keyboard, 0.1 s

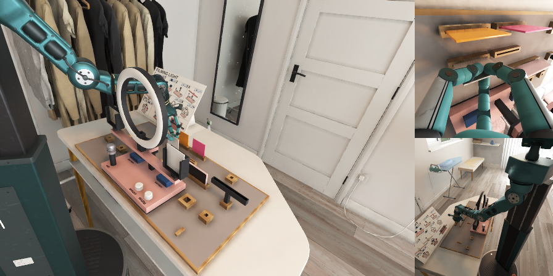R -98 508 846, 38 87 -33, 22 -43 -88, 5, tips 0 -10 153, 8 4 153, -12 7 152. Base. Camera 595, 6 51 86, 99 -11 0

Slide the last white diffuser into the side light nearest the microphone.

> x5 thumb 0 6 -2 index 0 0 -3 middle 4 -3 -1
